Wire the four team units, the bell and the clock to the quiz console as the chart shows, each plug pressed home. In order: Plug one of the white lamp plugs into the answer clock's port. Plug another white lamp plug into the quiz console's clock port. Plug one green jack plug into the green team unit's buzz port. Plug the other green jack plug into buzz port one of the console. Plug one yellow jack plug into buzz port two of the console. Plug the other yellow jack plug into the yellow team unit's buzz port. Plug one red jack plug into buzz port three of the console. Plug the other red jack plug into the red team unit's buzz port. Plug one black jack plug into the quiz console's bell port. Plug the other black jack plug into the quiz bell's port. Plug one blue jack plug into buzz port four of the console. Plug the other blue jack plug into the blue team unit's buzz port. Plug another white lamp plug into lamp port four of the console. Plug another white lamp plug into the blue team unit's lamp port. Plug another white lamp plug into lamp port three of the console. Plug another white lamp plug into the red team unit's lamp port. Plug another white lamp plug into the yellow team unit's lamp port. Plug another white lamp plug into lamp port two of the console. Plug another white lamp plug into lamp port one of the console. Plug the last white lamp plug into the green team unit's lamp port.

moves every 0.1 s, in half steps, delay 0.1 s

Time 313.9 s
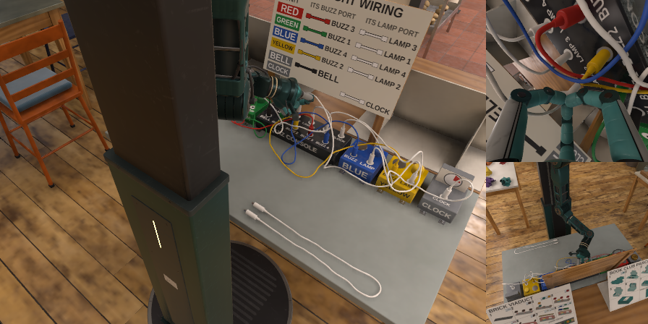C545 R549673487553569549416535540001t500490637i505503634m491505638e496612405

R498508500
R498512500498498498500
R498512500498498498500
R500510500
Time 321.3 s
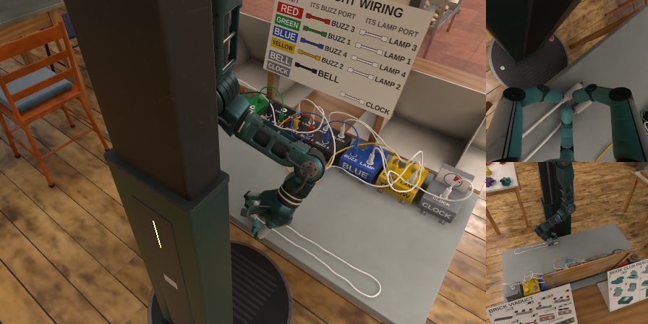C545 R513696389459584536522471593016t500485637i514508637m485509636e488612411

Rt500504500m504498500
Rt500504500i495497500m504498500
Rt500505500i495497500m504498500
Rt500500499i500500499m504498500
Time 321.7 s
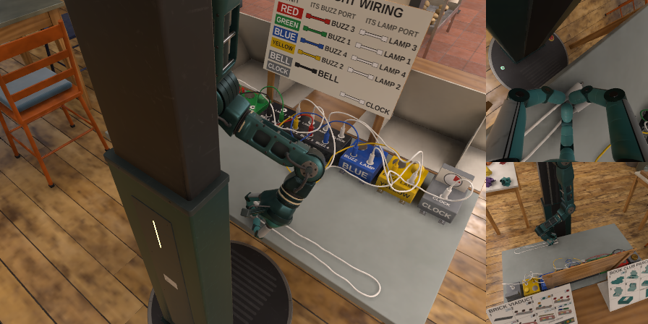C545 R513696389459584536522471593009t500488637i510506637m488507636e488612411

Rt500499499i501500500m504498500
R496504503t500505496i495497496m505497496
Rt500506497i494496497
Rt500507497m505497496
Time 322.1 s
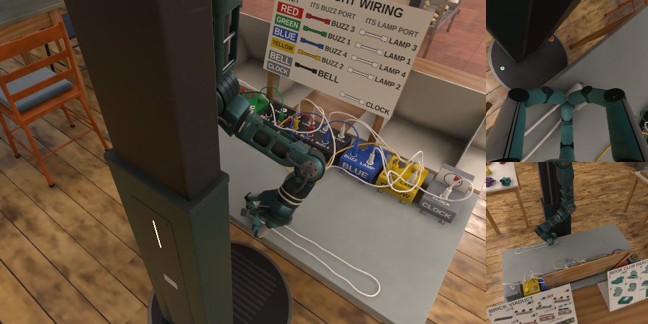C545 R512696390458584535522472593006t500488637i510506636m490506637e488612411

R496498501t500507496i494497497m506497495
R496490501t500507495
R496476501t500507495i495497497m507496494
R498468500m508495494
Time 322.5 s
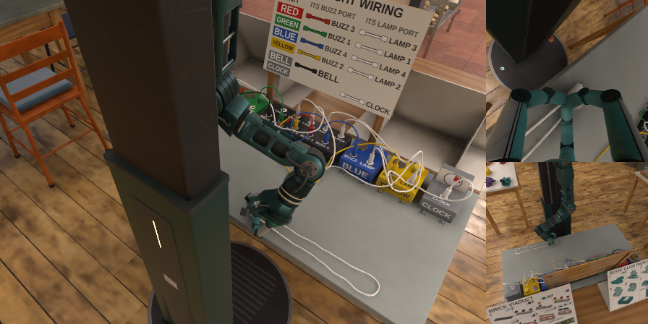C545 R512695390458584535522472593002t500490637i506503634m490506636e487612411

R500476500t500508494i494497496m509495493
Ri494496495
Rt500509494i493496495m510494492
Ri492496494m511494491
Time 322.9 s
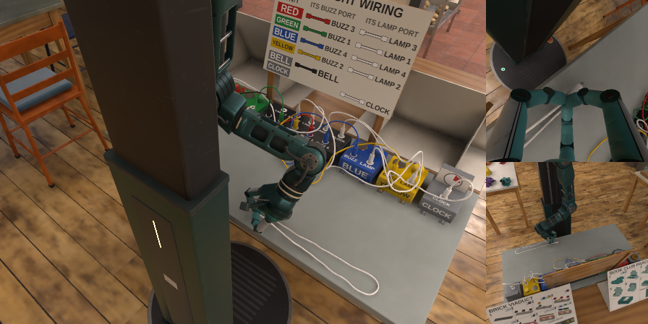C545 R512690390458584535522472593001t500490637i505503634m490506636e485612412

Rt500510493i492495494m512493491
hold
R505498505t500511492i491495493m513493490
R525488533501490492500t500512492i490494492m514492489
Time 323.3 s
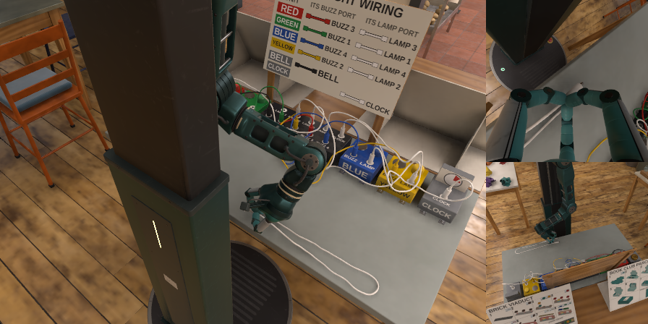C545 R512690390458583535522472593001t500490637i505503634m490506637e485612412

R547478562504478483500t500512491i489494491m514492488
R555472579507470479500t500513490i488493490m515491487
R556468583507470477500t500514490i488493489m516491486
R556466583507470477500t500514489i487493488
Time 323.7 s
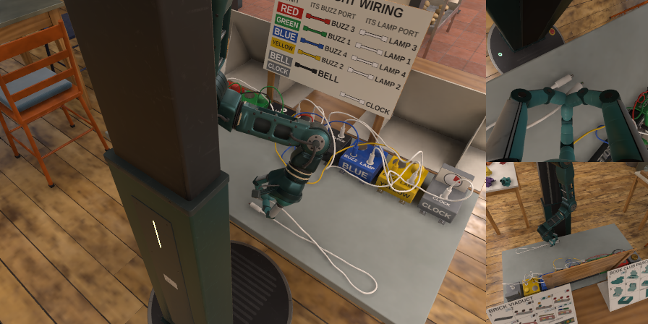C545 R520687400461587531507469595001t500490637i505503634m491505637e482611410

R554466581509472477500t500515489i487492488m517490485
R551466580509474477500t500515488i486492487m518490484
R547466580507474475500t500516488i485492487
R540468581507474475500t500516487i485491486m519489482
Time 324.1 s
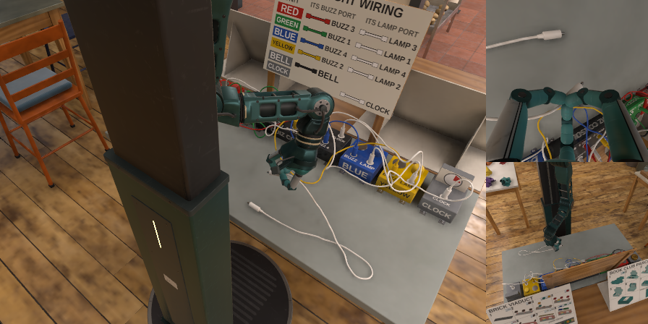C545 R531680417470591528482466592001t500490637i505503634m491505637e481611404

R531468580506474473500t500517487i484491485
R523470578506476473500t500517486i484491484m520488481
R519470576508476473500t500518486i483490484m520488480
R514468573508476473500t500518485i483490483m521488479
